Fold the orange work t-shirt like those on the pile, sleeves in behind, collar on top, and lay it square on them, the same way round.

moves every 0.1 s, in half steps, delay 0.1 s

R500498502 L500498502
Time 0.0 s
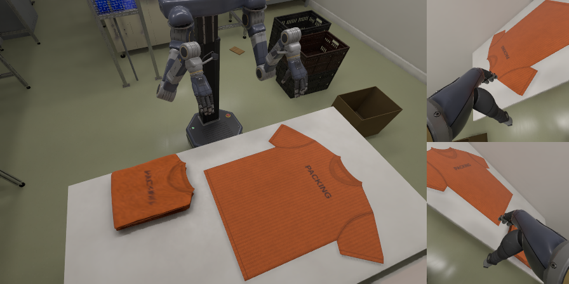C555 R488675429500600500542500409096t515488623i521606624m504606625r487607622l472604602e434687464 L593679459500600500458500591096t515512623i521394624m504394625r487393622l472396602e573695516

B504501498
B514503494
B527506488
B538508483
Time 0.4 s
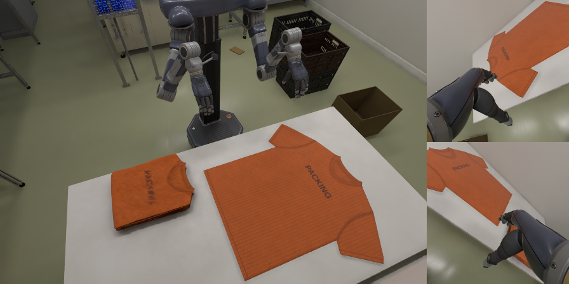C555 R488675426500600500540500409096t515488623i521606624m504606625r487607622l472604602e436687460 L594678453500600500460500592096t515512623i521394624m504394625r487393622l472396602e576695510

L507506495 B543510481
B543510481
R499498506 B537508483
B527506487
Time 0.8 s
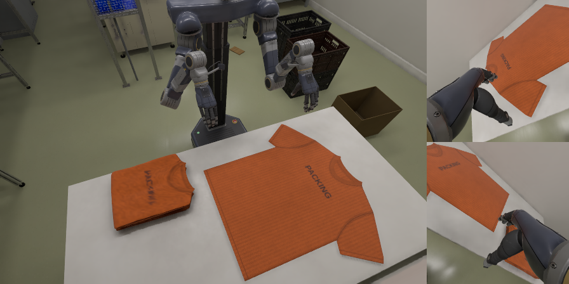C555 R494676409500600501535501406096t515488623i521606624m504606625r487607622l472604602e441687449 L601679431500600501465499594096t515512623i521394624m504394625r487393622l472396602e585695490

B514503493
hold
hold
hold
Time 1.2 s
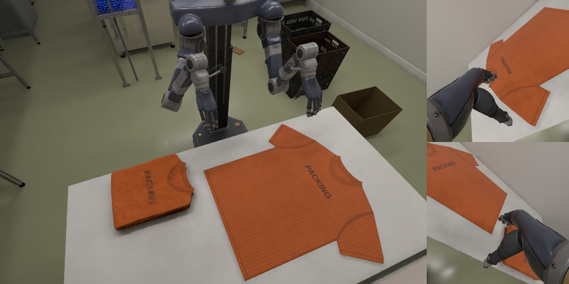C555 R493675408500600500534500406096t515488623i521606624m504606625r487607622l472604602e442687447 L601678428500600500466500594096t515512623i521394624m504394625r487393622l472396602e586695486

hold
hold
hold
hold
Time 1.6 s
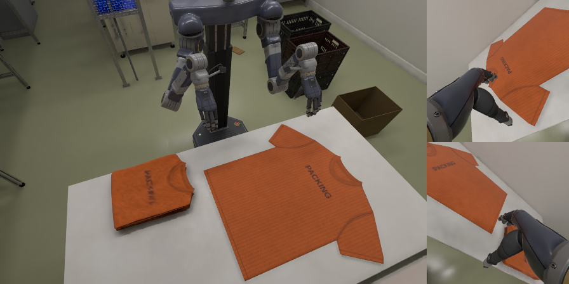C555 R493676407500600500534500406096t515488623i521606624m504606625r487607622l472604602e442687447 L601679427500600500466500594096t515512623i521394624m504394625r487393622l472396602e586695486

hold
hold
R500500500t500501500i500499500m500499500r500499500 L502500502t500499500i500501500m500501500r500501500
R503504490e490494501 L508504497
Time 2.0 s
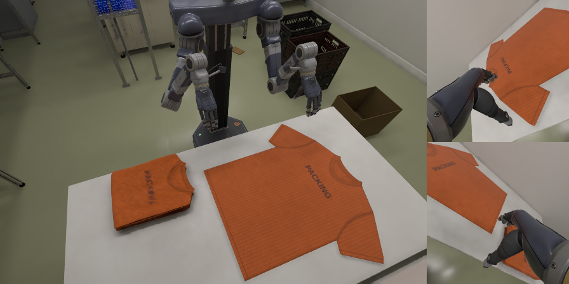C555 R493675407500600500534500406096t515488623i521605624m504606625r487607622l472604602e442687447 L601679428500600500466500594096t515512623i521395624m504394625r487393622l472396602e586695486

R504510478t500502501i500498501m500497500r500497500l500498501e476486501 L517508492t500498501i500502501m500503500r500503500l500502501
R504516462r500498500e470482501 L530514487
R505522450t500504501i500496501m500496500r500496500l500498501e478486500 L538518482t500496501i500504501m500504500r500504500l500502501
R507526438t500507502i500496501m500500501l500498501e494494497 L547524479t500493502i500504501m500500501r500503500l500502501
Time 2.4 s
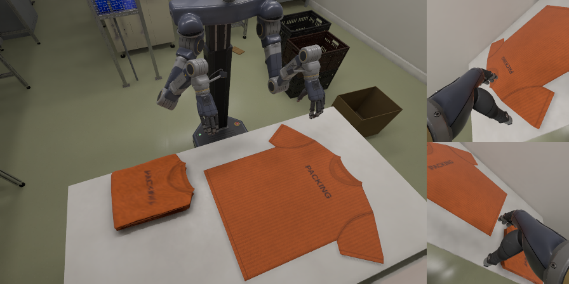C555 R494679399500600501534501406096t515491624i521603625m504603625r488603622l472602603e437684447 L607682424500600501466499594096t515510624i521397625m504397625r488397622l472398603e587695487

R510530429t500513503i500493502m500499501r500495500l500496502e507500495 L553526476t500487503i500507502m500501501r500505500l500504502
R510532427t500503501i500498500m500499500l500498501 L555528474t500497501i500502500m500501500l500502501
R508532426t500511501i500494501m500495499r500495500l500496502 L553526474t500489501i500506501m500505499r500505500l500504502
R508532426t500496498i500501499m500499499r500497500l500503499 L553526474t500504498i500499499m500501499l500497499
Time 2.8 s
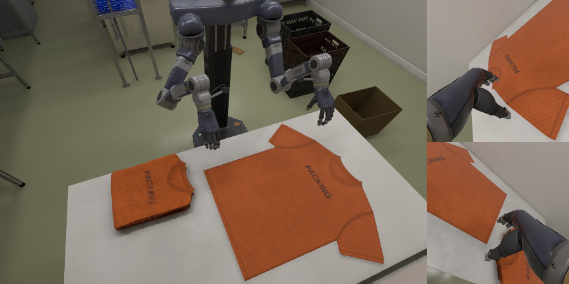C555 R496686382500600501534501406084t515499626i521597626m504601626r488598622l472599605e439683445 L619688418500600501466499594084t515501626i521403626m504399626r488402622l472401605e591695488

R510532427t500498498i500499499m500496500r500495500l500496502 L553526474t500502498i500501499m500504500r500505500l500504502
R510530427t500496498i500499499m500495500l501495502 L553526474t500504498i500501499m500505500l501505502
R508532426t500502499i500497499r500495500l501493503e518484480 L553528474t500498499i500503499r500505500l501507503
R507538432t500505500i500496500m500495500r500496500l500495502e518488484 L549534475t500495500i500504500m500505500l500505502
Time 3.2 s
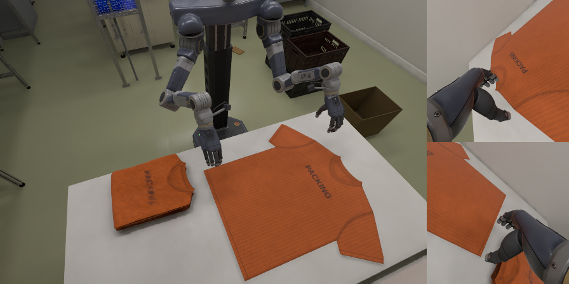C555 R498694365500600501534501406081t515499624i521595625m504595625r488593622l472594607e443680441 L631694411500600501466499594081t515501624i521405625m504405625r488407622l472406607e594692487

R508548443t500506500i500495500m500495500r500495500l500495502e521496488 L541544476498498500500t500494500i500505500m500505500r500505500l500505502
R507560456t500506500i500494500m500495500e521506496 L533558477t500494500i500506500m500505500
R506568466t500505500i500495500m500495500r500496500l500496501e518512502 L526568479t500494500i500505500m500505500r500505500l500504501
R505566474t500504500i500495500m500495500 L520566480i500505500m500505500r500503500
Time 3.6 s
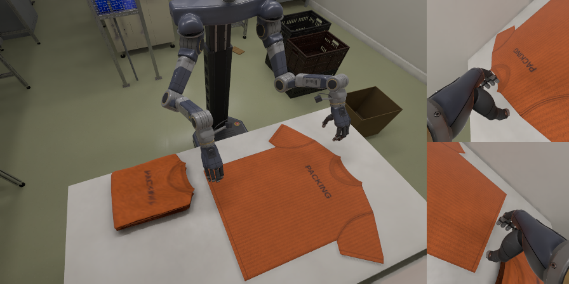C555 R499705355500600501534501406069t515505624i521589625m504590625r488588622l472590609e446680439 L638705406499600501465499594069t515495624i521411625m504410625r488412622l472410609e596692487

R504558478t500506500m500498500r500497500l500498500 L516558482t500495500i500503500m500501500r500503500l500502500
R504544484t501518499i500491500m500496500 L511544487t500484499i500509500m500504500
R503528490t500504500i500497500m500498500 L509528493t500496500i500502500m500502500
R500512496t500497500i500501500m500498500 L504514498t500503500i500499500m500503500
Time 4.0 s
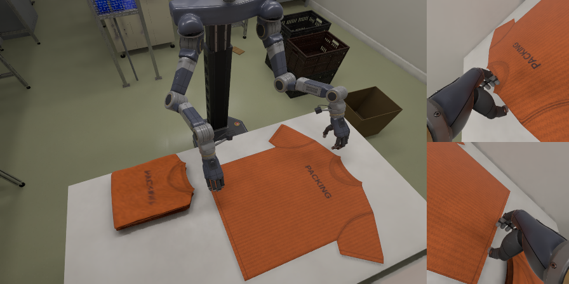C555 R500717350500600501534501406052t516517624i521582625m504586625r488585622l472587609e450682440 L641717402499600500465499594054t515484624i521418625m504414625r488415622l472413609e596693488

Rm500499500 Li500497500
Ri500502500
hold
hold
hold
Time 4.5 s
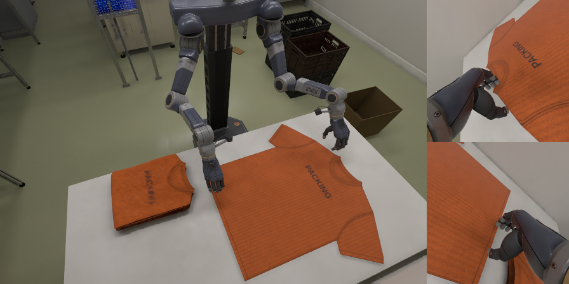C555 R500718350500600500534500406060t515510624i521584625m504585625r488585622l472587609e450683440 L642718402500600500465500594060t515491624i521416625m504415625r488415622l472413609e596693488

hold
R500496504 L500496504
hold
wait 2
R500506502 L500504502
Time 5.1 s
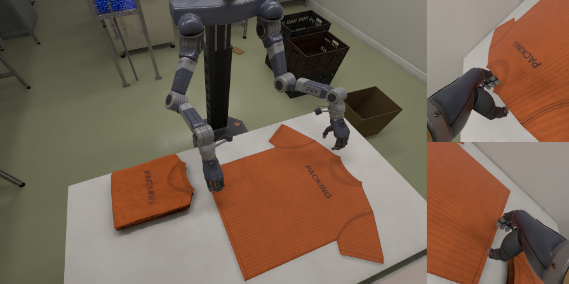C555 R500717350500600500534500406060t515510624i521584625m504585625r488585622l472587609e450683440 L642718402500600500465500594060t515491624i521416625m504415625r488415622l472413609e596693488

R500512502 L500512502
R500520502 L500522502
R500528502 L500528502
R500536502500498500500 L498534502
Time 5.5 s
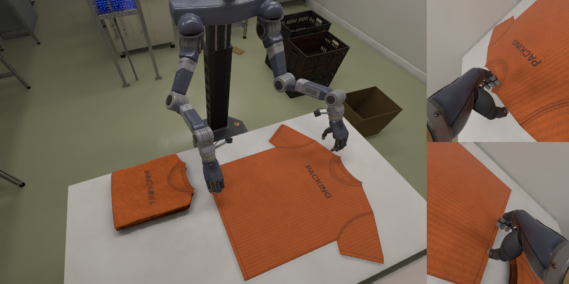C555 R500722350500600500534500406060t515510624i521584625m504585625r488585622l472587609e451684441 L642722402500600500465500594060t515491624i521416625m504415625r488415622l472413609e595694489

R500538502 L498536502
R500534502 L500534502500500498500
R500528502 L500530502
R498522502 L498524502
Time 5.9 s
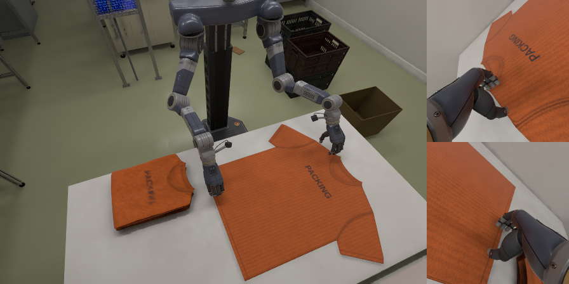C555 R500730350500600500535500406060t515510624i521584625m504585625r488585622l472587609e452687442 L642730402500600500465500594060t515491624i521416625m504415625r488415622l472413609e594696491

R498514504 L498516502
R500506502
hold
R500498502
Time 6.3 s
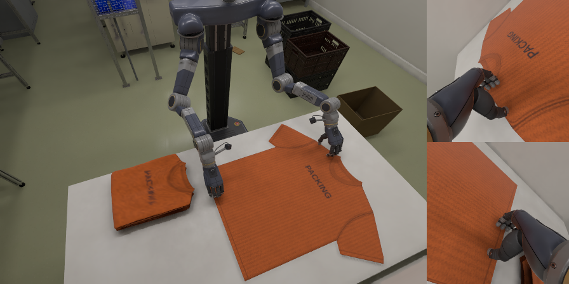C555 R500732350500600500535500406060t515510624i521584625m504585625r488585622l472587609e452687443 L642732402500600500465500594060t515491624i521416625m504415625r488415622l472413609e594696491

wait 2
R500502504 L500502502
L500504502
R500504502 L500506502
R500504502 L500506502
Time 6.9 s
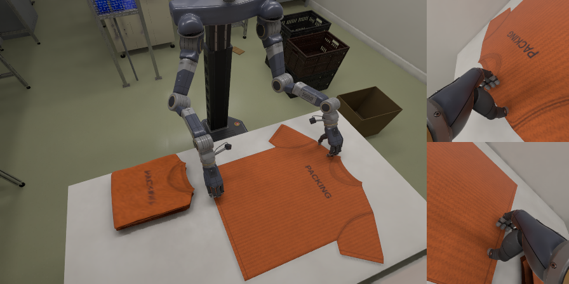C555 R500733350500600500535500406060t515510624i521584625m504585625r488585622l472587609e452688443 L642733402501600500465500594060t515491624i521416625m504415625r488415622l472413609e594696491

R500504502 L500504502
R500504502 L500504502
R500504502 L500504502
R500504502 L500506502
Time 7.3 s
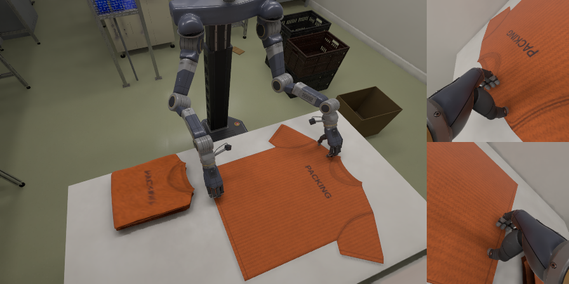C555 R500734350500600500535500406059t515510624i521584625m504585625r488585622l472587609e453688443 L642734402501600500465500594060t515491624i521416625m504416625r488415622l472413609e593696492

R500506502
L500506504i500499500
Rt500499500
R500506502 L500508502
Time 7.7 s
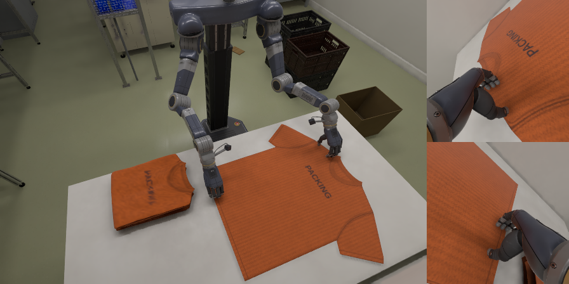C555 R500734350500600500535500406060t515509624i521584625m504584625r488585622l472587609e453688443 L642735402501600499465501594060t515491624i521416625m504416625r488415622l472413609e593696492

Ri500501500 Li500499500
Lt499499500
hold
Lm499499500
R500506504m499501501 Li500498500
Rt499500501 Lm499499501
hold
Lt500499501
Rt500502500i500498500m500499500r500498500l500498500 Li500499500r500503500l500503500
Rt501510499i500494500m500497500r500494500l500494500 Lt500491500i500504500m500502500r500506500l500506500
Rt502524496i500487499m501493499 L500508504t501482498i500509500m500504499r500506500
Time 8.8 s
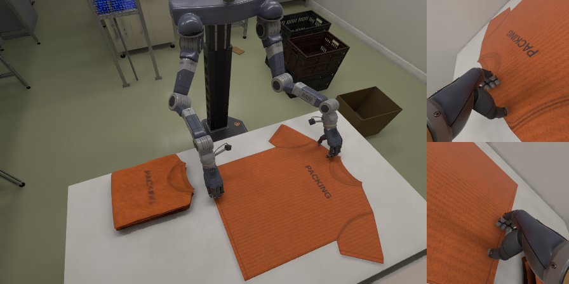C555 R500734350500600500535500406059t515510625i521584625m504584625r488584622l472586609e453688443 L642734402501600499465501594060t515491625i521416625m504416625r488416622l472415609e594696491

Rt503536491i500481497m501489498r500495500l500496500 Lt502470495i500515499m500507499
Rt502527493i500484497m500488498r500493500l500494500 Lt503468492i500518497m500510498r500504500l500503500
Rt500510498i500490499m500490500r500490500l500490500 Lt501482495i500515498m500510499r500507500l500507500
Rt499495503m500494501r500489500l500489500 Lt500498500i500509499m500508500r500510500l500510500
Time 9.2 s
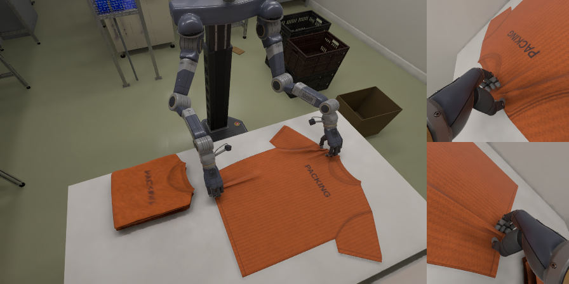C555 R500735350500600500535500406012t517542618i521567623m504572623r488576622l472578609e453688443 L642735401501600499465501594019t517461620i521429624m504425624r488422622l472420609e593696492

R498504504t498491504i500498501m500496501r500491500l500491500 Lt499508504i500503501r500509500l500509500
Rt499491503i500499501m500497501r500493500l500494500 L499506506t499509504r500507500l500507500
R500506504t499493502i500500501r500495500l500496500 L500508504t499507503m500502501r500505500l500505500
Rt499495502l500497500 Lt499505501r500504500l500504500
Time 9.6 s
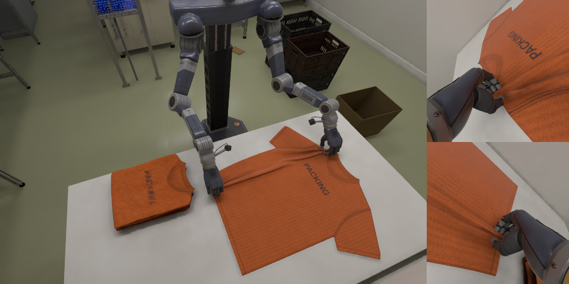C555 R500735350500600499535499406017t516535622i521565624m504567624r488566622l472568609e453688443 L642735402501600499465501594018t516465622i521433625m504431624r488432622l472430609e593696492

R498508504t500496501r500498500l500497500 L498510504t499504501r500503500
Rt500496501i500501500 Ll500502500
Rt500494501i500504501m500502501r500503500l500503500 Lt500505501i500497501m500498501r500498500l500498500
Rt499489502i500509501m500508501r500511500l500511500 Lt500510501i500492501m500494501r500490500l500491500
Rt499486502i500512501m500511501r500513500l500513500 Lt500514501i500489501m500491501r500486500l500487500
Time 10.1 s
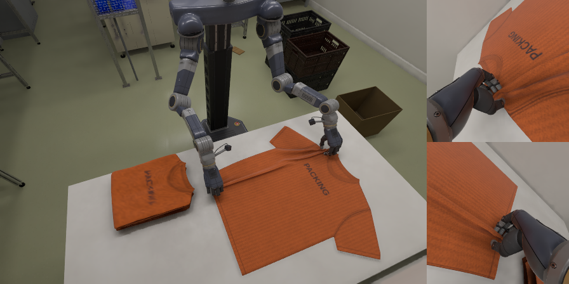C555 R500735349500600499535499406022t516529623i521566625m504567625r488564622l472566609e453688443 L642735401501600499465501594024t515471624i521433625m504431625r488435622l472433609e593696492

R500508504t499486501i500512500m500511500r500511500l501513500 Lt500513501i500489501m500490501r500489500l501488500
Rt500487500i500510500m500509500r500507500 Lt500511500i500490500m500491500r500494500
Rt500489500m500506500l500504500 Lt500508500i500491500m500493500
Rt500491500i500504500 Lt500506500r500499500l500499500
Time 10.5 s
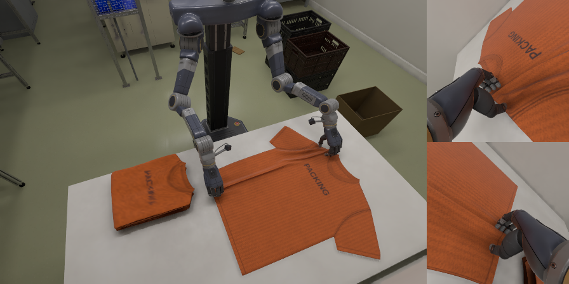C555 R500735350500600500535500406045t515518624i521578625m504578625r488577622l473580609e453688443 L642735402501600499465501594045t515484624i521424625m504422625r488422622l473420609e593696492

Rt500498500i500499500m500499500r500499500l500498500 L500510504t500501500i500497500r500502500l500503500
R500506504t501510499i500496500r500496500l500496500 Lt501490499i500504500m500502500r500505500l500505500
Rt502524496i500489499m500495499l500496500 Lt502477496i500511499m500506499
R500506504500500500500t503536491i500483497m500492499 Lt503465491i500518497m500509498
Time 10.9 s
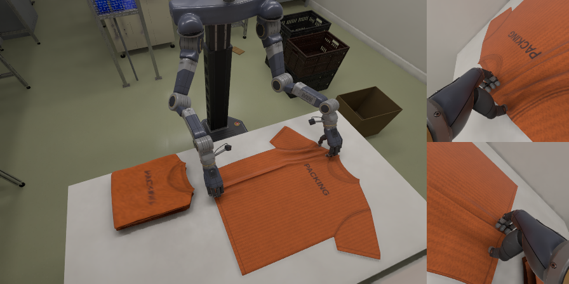C555 R500735350500600500535500406045t515518624i521578625m504579625r488576622l472578609e453688443 L642735402501600499465501594046t515482624i521422625m504421625r488425622l473423609e593696492

Rt503533489i500482496m500490498r500498500l500498500 Lt503468489i500519496m500510498l500502500
R498506504t502518494i500487497m500492499r500495500l500495500 L497508506t501482494i500515497m500508499r500504500l500504500
Rt500500501i500495499m500495500r500493500l500493500 Lt500499501i500507500m500505501r500506500l500507500
Rt499492505i500498501m500498501r500493500l500493500 Lt499508505i500503501r500507500l500507500
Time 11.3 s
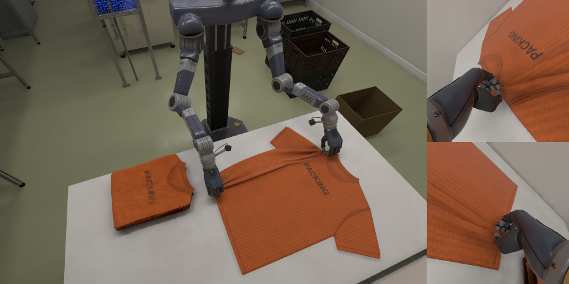C555 R500735349500600499535499406003t518549616i521565623m504569623r488572622l472574609e453688443 L642735401501600499465501594003t518452616i521436623m504432623r488429622l473427609e593696492

R498506504t498490505i500499501r500495500l500495500 L497508506t498509505i500502501m500501501r500506500l500506500
Rt498491504i500500501m500500501r500496500l500496500 Lt498509504m500501501r500505500l500505500
Rt499493503i500501501m500500501 Lt499506503i500501501
Rt499492502i500502501m500501501r499500500l501500500 Lt499507502i500499501m500499501r499500500l500499500
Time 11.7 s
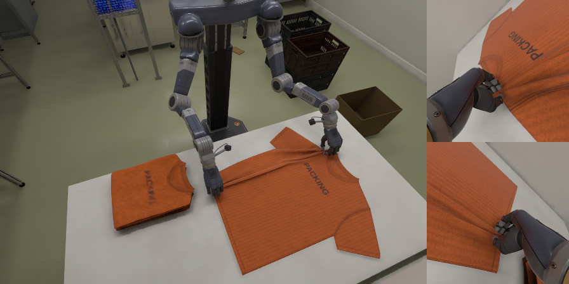C555 R500735350501600499535499406011t516540621i521564624m504567624r488566622l472568609e453688443 L642735402501600499465501594011t516461621i521436624m504433624r488435622l472434609e593696492

Rt499488502i500505501m500503501r500505500l500505500 Lt499511502i500495501m500497501r500495500l500494500
Rt499485502i500507501m500504501r500507500l500507500 Lt499514502i500493501m500495501r500492500l500491500
R500508504t499486502i500507501m500504501r500506500l500506500 Lt500512501i500492500r500493500
Rt500487502i500507501m500504501 Lt500511501i500492501m500495501
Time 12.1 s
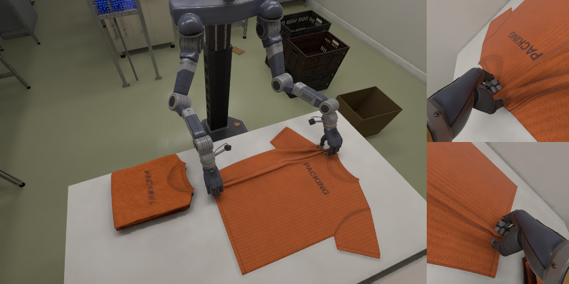C555 R500735350501600499535499406024t515530623i521567625m504569624r488570622l472572609e453688443 L642735402501600499465501594024t515472624i521434625m504431625r488431622l472428609e593696492

Rt500489502i500506501 Lt500509500i500493500
R500508504t500490501m499503501 Lt500508501i500494501m500496501
Rt500496501i500502501r500497500l500498500 L500510504t500502500i500497500m500498500r500503500l500502500
R498508504t501507499i500496499m500499500r500495500l500495500 L500508504t501491499i500503500m500501500r500506500l500506500
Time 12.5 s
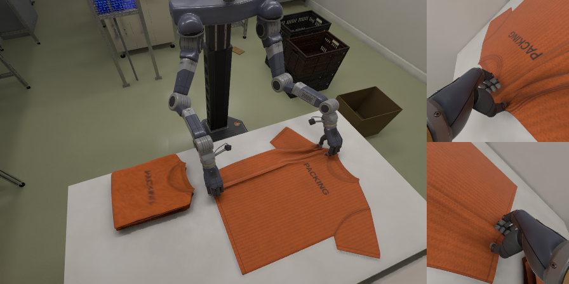C555 R500734350500600499535499406035t515522624i521573626m504572625r487572622l473574609e453688443 L642735402501600499465501594035t515479624i521428625m504429625r487428622l472426609e593696492

Rt502518496i500491498m500496499 Lt502478495i500510498m500505499
Rt503528492i500486496m501493498 Lt503468490i499516496m500509498
Rt503528490i500485496m500492498 L498508504t503470488i499517495m500509497
R500504504t502520492i500488497m500493499r500498500l500498500 Lt502482493m500507499r500503500l500502500
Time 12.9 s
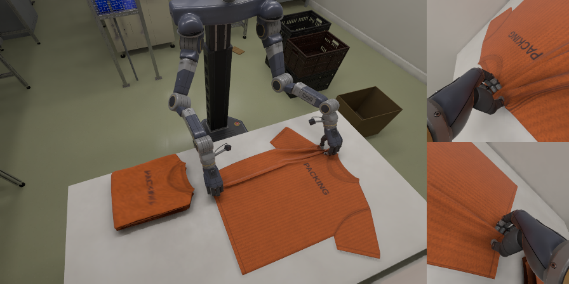C555 R500735350500600499535499406015t516537621i521565624m504568624r487567622l472569609e453688443 L642735402501600499465501594011t516460620i521436623m504433624r487434622l472432609e594696492

Ri499490497m500494499r500497500l500496500 Lt501492497i500509498r500503500l500503500
R499504506t500510496i499490497r500496500l500495500 Lt501493498r500504500l500504500
Rt501511496i499489497m500495499r500496500l500496500 L500508504t501492497i500511498m500506499r500504500l500504500
R498506504t501510496r500496500l500497500 Ll500504500
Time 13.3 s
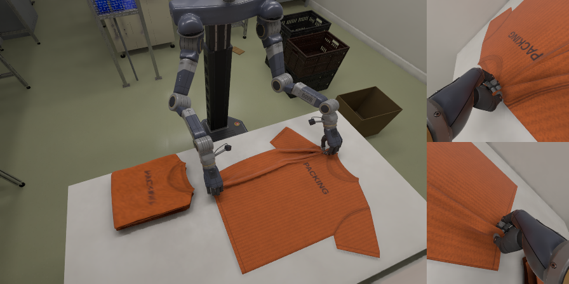C555 R500735350500600499535499406001t517547618i520562623m504562623r487564622l472565610e453688443 L642735402501600499465501594001t517454619i521438624m504437624r487437622l472435609e593696492

Rt501513494i500486496m500495499l500498500 Lt501489495i500512496m500506498r500503500
Rt502516492i500484495m500494498r500497500l500497500 Lt501485493i500514495m501507498r500503499l500502500
Rt502517491m500493498 Lt502483492i499515495m501508498l500502500
Rt502519490i499483494r500498500 Lt502481490i499516494m501508497
R500508504m501493498l500499500 Lt502480490i499517494m500509497r500503500
